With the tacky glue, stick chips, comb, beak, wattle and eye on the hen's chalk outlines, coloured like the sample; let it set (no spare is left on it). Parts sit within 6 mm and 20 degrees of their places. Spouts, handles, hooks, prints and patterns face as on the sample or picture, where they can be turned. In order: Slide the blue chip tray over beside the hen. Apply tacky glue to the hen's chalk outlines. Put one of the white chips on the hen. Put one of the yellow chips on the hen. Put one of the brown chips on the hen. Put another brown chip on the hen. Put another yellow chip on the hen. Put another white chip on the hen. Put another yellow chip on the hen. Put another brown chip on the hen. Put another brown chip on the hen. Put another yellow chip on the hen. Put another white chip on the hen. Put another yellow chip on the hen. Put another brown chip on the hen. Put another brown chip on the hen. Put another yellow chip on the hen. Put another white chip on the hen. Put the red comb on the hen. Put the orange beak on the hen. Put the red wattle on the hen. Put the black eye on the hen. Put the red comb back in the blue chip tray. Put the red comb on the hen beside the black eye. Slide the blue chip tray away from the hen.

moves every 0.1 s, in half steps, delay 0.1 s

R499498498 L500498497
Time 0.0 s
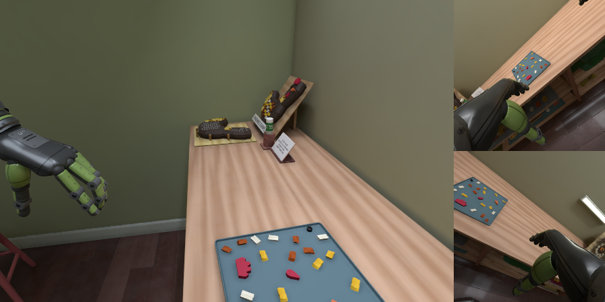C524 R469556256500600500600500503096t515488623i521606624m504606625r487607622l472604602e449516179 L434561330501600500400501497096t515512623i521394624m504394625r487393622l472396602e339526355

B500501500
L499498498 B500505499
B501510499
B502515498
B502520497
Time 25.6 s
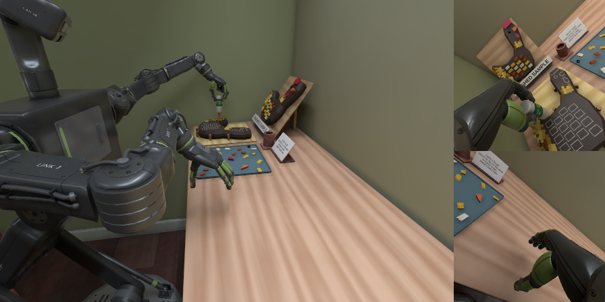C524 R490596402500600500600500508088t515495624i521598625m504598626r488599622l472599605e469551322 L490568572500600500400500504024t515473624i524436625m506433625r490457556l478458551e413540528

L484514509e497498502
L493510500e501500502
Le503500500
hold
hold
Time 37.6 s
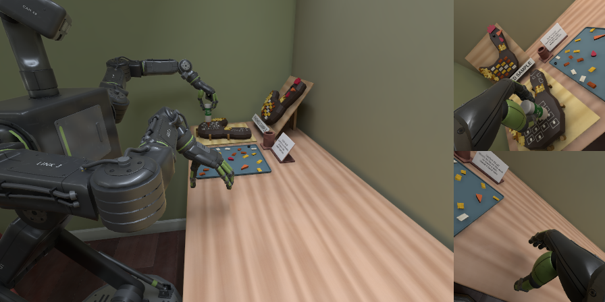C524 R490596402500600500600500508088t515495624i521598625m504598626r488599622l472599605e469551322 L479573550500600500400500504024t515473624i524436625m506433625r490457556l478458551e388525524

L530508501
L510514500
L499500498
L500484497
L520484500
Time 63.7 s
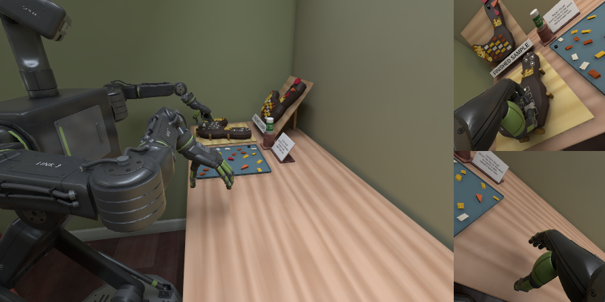C524 R490596402500600500600500508088t515495624i521598625m504598626r488599622l472599605e469550322 L471599549501600499401501485003t518467606i518442608m506455565r490458558l478459552e377550524

hold
L499498498
hold
hold
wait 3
L498506497501502502500
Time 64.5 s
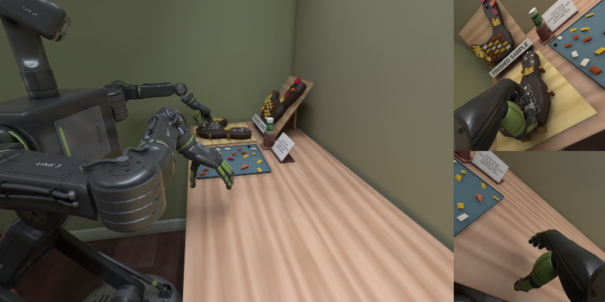C524 R490596402500600500600500508088t515495624i521598625m504598626r488599622l472599605e469550322 L471600550501600500401501486003t518467606i518442608m506455565r490458558l478459552e377550524

L496514498t500497499i501505497r500499499
L496514498501502502500
L499512498
L500510497
L499506498
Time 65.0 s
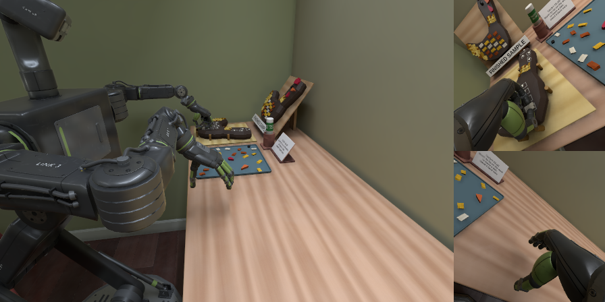C524 R490596402500600500600500508088t515495624i521598625m504598626r488599622l472599605e469550322 L471604550499600500401499488004t518467607i519442608m506455565r490458557l478459552e377550524

hold
L499502498
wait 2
L499500498
L499498498t500498499i501504499
Lt500499500i500501500
Lt500501500i500499500
Lt500503500i500497500
hold
Li500498500
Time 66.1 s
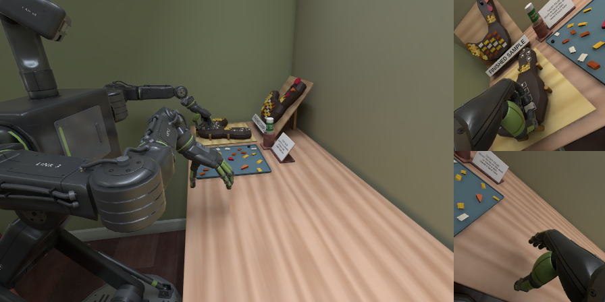C524 R490596402500600500600500508088t515495624i521598625m504598626r488599622l472599605e469550322 L471604550499600500401499488007t518469607i519440608m506455565r490458557l478459552e377550524

L500496497t500499500
L501484494t500499500i499499500
L503472488t500502500i499495500m500500502r500501501l500500501
L512472462m500501505r500502503l500500503
L521480433t499502500m500500506r500503504l500501503
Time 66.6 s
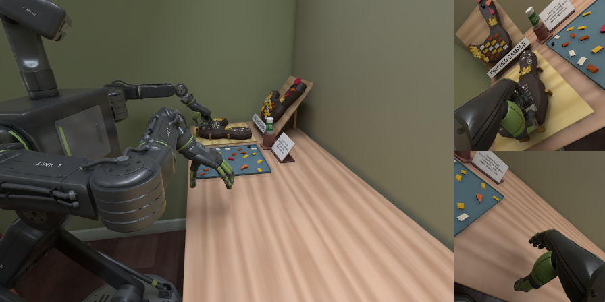C524 R490596402500600500600500508088t515495624i521598625m504598626r488599622l472599605e469550322 L472600546499600500401499488011t518471607i518436608m506456567r490459558l478459553e377549524

L528490406500502500500m500500506r500501506l500501503e508496501
L534498389m500500505e519500506
L538502384499502498500l501500502
L536504383r500500502
L536504383500502500500r500500502l501500502
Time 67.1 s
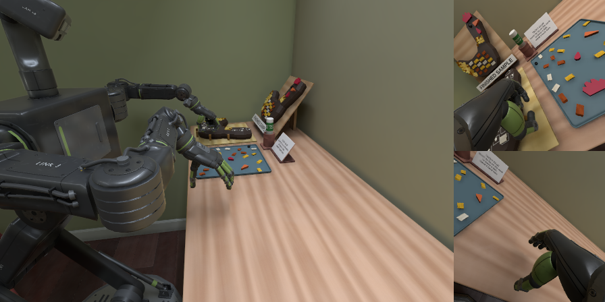C524 R490596402500600500600500508088t515495624i521598625m504598626r488599622l472599605e469550322 L480600521499600500401499489012t517472607i518434608m506456574r490460564l478460557e380548525

L536504383500502500500
L535506384e578504516
L535506384499502498500l500501501e590506512
L533504388e597504504
L530504397
